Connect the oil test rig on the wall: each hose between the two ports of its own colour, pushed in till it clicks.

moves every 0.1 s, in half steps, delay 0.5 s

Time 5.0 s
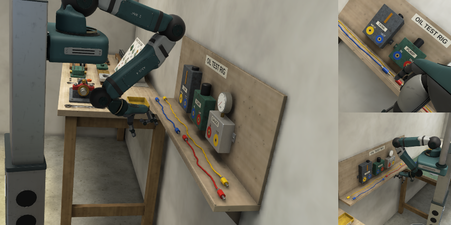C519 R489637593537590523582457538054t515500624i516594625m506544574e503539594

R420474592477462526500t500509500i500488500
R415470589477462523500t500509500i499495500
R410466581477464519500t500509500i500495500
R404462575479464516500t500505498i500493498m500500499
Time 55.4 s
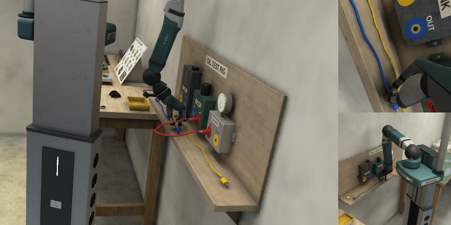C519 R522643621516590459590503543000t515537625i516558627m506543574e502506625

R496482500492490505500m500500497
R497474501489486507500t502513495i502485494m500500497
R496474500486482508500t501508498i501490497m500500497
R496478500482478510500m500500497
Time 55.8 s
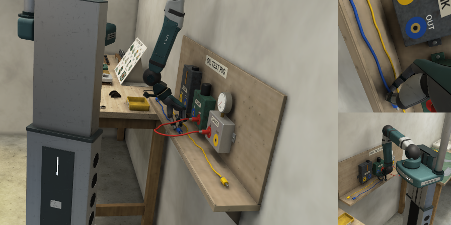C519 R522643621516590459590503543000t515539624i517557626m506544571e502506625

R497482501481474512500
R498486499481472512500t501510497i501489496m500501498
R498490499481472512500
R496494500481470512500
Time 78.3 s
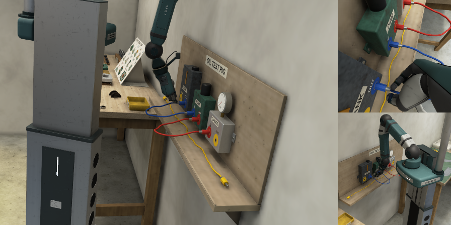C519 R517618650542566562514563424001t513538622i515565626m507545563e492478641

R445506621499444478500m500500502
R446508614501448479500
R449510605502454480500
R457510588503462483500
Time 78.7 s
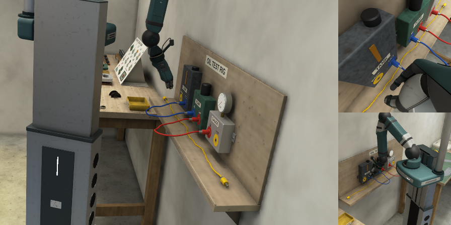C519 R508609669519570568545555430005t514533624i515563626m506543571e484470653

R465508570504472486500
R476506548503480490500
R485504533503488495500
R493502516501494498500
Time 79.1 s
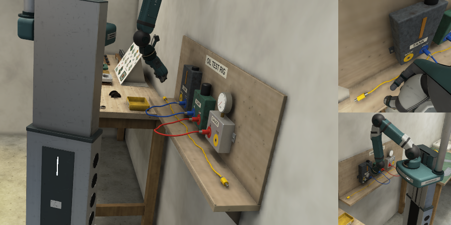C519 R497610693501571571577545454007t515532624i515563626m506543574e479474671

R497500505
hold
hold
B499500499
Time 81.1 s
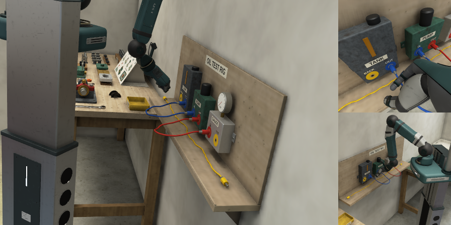C519 R503611655512569571579536451007t515531624i515563626m506543574e481479635

R504514549492476490500
R503518565491468488500
R501526584489462484500
R501532600489458484500
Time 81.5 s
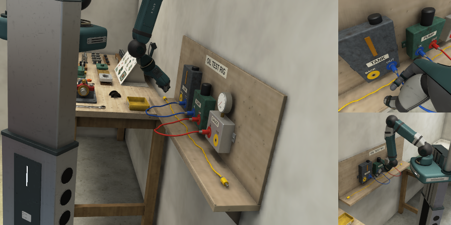C519 R502612656512569571579536451007t515531624i515563626m506543574e481479635

R505534610491460483500
R508530612493464484500
R514526609495468485500
R521524606495472485500
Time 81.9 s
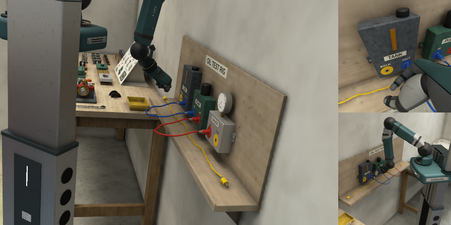C519 R503615667504573568590527466007t515531624i515563626m506543574e480482641

R525530591495478488500
R527540572496484491500
R525542545498490492500
R519538523499494495500
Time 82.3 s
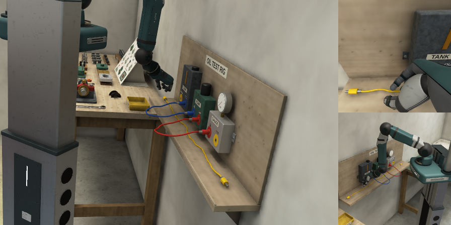C519 R504622690494578562599514491007t515531624i515563626m506543574e476490653

R513526510
R509518505
hold
R501504498
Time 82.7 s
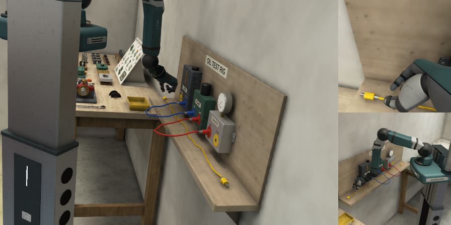C519 R510630707491581558600506506007t515531624i515563626m506543574e474499660

R501500498
hold
hold
hold
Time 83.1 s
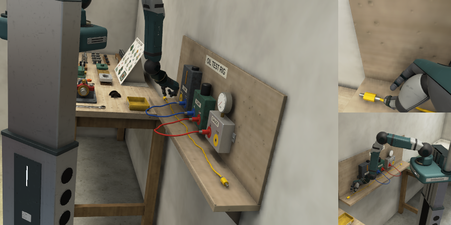C519 R512635710492581558600505508007t515531624i515563626m506543574e475506662

R499500506500498500500
R497500517498496499500
R495500525498494499500
R494502529500494500500
R494510526500494500500
R496518523
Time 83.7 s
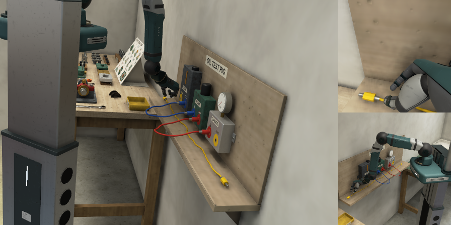C519 R512635710492581558600504508007t515531624i515563626m506543574e475507662

R496526514500498500500
R500528504
R500526500
R501518498
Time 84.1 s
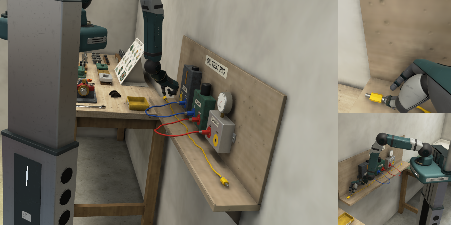C519 R511636715490582557599504511007t515531624i515563626m506543574e473508663

R500514500
R500508500
hold
R498504499
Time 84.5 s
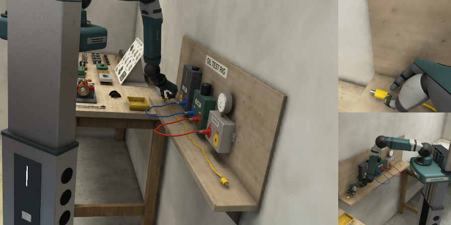C519 R511641718489582557599504513007t515531624i515563626m506543574e473513665

hold
hold
Rt500504501i500494500
Rt500504500
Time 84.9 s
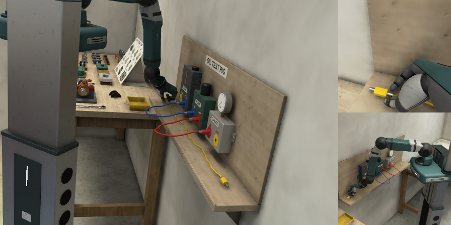C519 R511643718490581557599504513006t515531624i515562626m506543574e473516665

Rt500505500i501493500
Rt500506500i501493500
Rt500501500i500496499
Rt501508497i502490496m500500499
Rt502515494i503483493m500500497
R497504501t502520492i504480491
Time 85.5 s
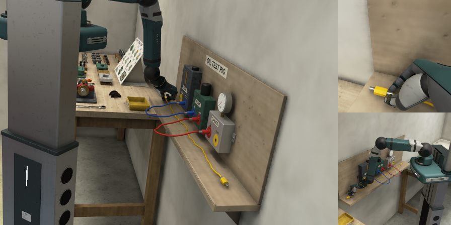C519 R511643718490581557599503513001t515534625i516558626m506543574e473516665

Ri503481492m500500497
R498496499i504480491m500500497
R498486496502504504500m500500497
R497478489504510509500t502516494i502483493m500500497
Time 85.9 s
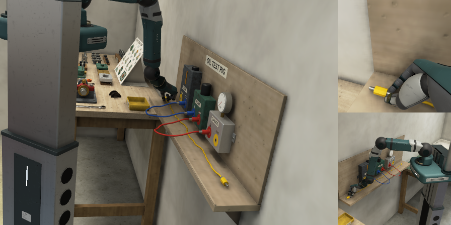C519 R511643718490582557599504513000t515535625i516555626m506543574e473516665

R497474482505514512500t501511497i502489496m500500497
R496474472506518517500t501509498i501490497m500500497
R496476467508524521500m500500497
R497482461510528522500m500500497
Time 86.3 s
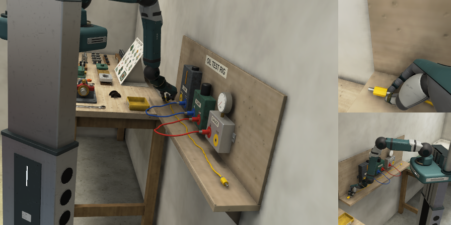C519 R510643717489581557599504513000t515536624i516555626m506543569e473516665

R497486459510528522500i502490496m500501498
R498488457510530522500
R496492456510530522500
R496494456508530521500
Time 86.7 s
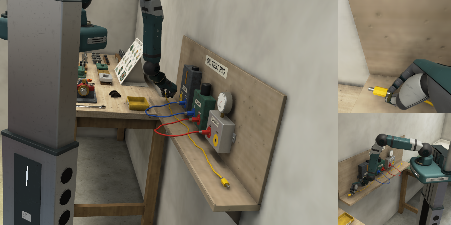C519 R510637713488578562599514501000t514535625i516555626m506543566e473509664

R496494456508530521500
R496492456509532520500
R496492456509532520500
R496492456509532520500
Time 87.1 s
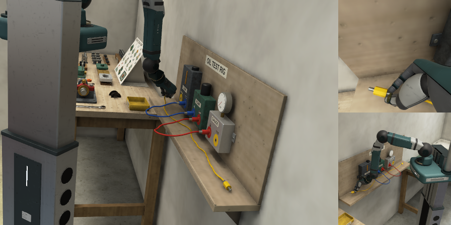C519 R509634705490571570593531481000t514535625i517555626m506544563e475504661

R496492456509532520500
R494492455508532518500
R494490455508532518500
R494488455509534517500
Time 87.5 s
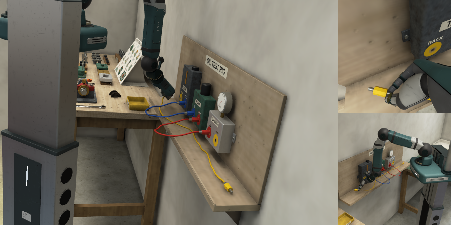C519 R508632695497564577581546464000t514535625i517555626m506544563e476500658

R494490455509534517500
R493490456509534517500
R493488456509534517500
R495488457507534516500
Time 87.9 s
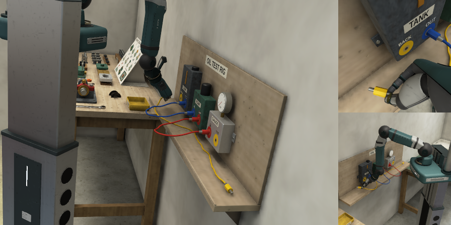C519 R507630686507559580563559450000t514535625i517555626m506544563e478496654

R498490460507534516500
R500492461507534516500
R503492464508532514500
R505494473506528513500
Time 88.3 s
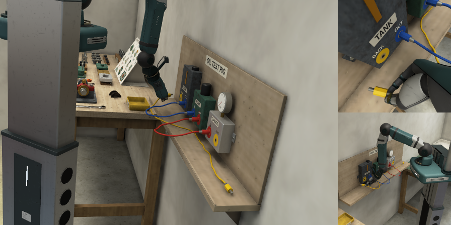C519 R506628677521555581541570441000t514535625i517555626m506544563e479492651

R507496481503522511500t502511496i501491497m500501499
R507498488502516508500
R508500495502512504500
R504500498
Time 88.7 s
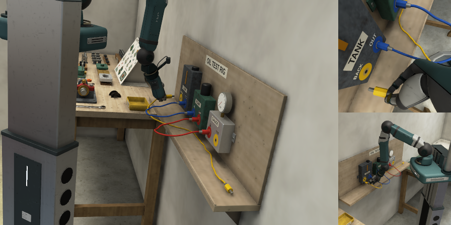C519 R506626668534554577517577438000t514535625i517555626m506544563e480488647

hold
Rt502509497
hold
R502500501
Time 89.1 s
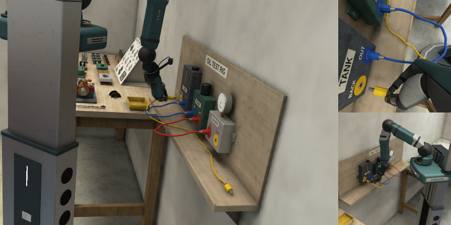C519 R508625664542555573502579439000t515536624i516556626m506545563e480486644

R506500501499500502500
R509498501
R512498503499500502500
R514498504498500503500
R514498504
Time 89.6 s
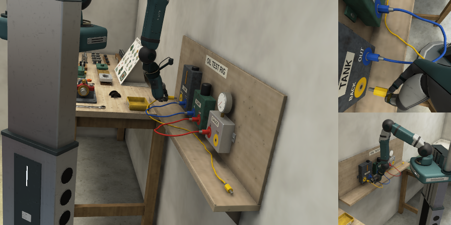C519 R508625664543554572501580439000t515536624i516556626m506545563e480486644

R512500503
R509500501
R506500501500500500500
R506500501
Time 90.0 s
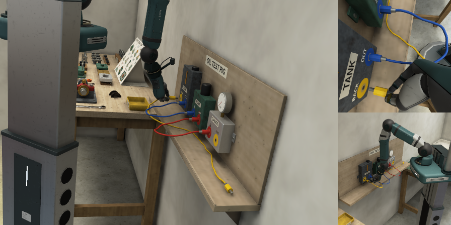C519 R510625664543555572500579439000t515536624i516556626m506545563e480486644

R506500501
R506500501
R506500501
hold
